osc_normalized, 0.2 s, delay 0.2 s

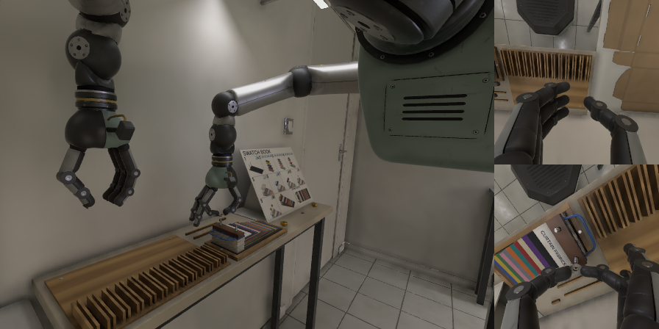R 517 8 915, -1 0 -100, 39 92 0, 11, tips 0 -16 129, 23 78 145, 0 13 131, -23 78 145. L 484 334 1040, -1 0 -100, -1 100 0, 21, tips 0 20 144, 23 -19 147, 0 -19 147, -23 -18 146. Base. Camera 28 496 1166, 63 -77 -14, -77 -64 5

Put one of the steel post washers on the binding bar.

[0.001, 0.002, -0.003, 0.006, -0.004, -0.001, 1.00, 0.000, 0.000, 0.000, 0.000, 0.000, 0.000, 0.000, 0.000, 0.000, 0.000, 0.000, 0.000, 0.000, 0.000, 0.000, 0.000, 0.000, 0.000, 0.66, 0.000, 0.000, 0.000, 0.000, 0.000, 0.000, 0.000, 0.000, 0.000, 0.000, 0.000, 0.000, 0.000, 0.000, 0.000]
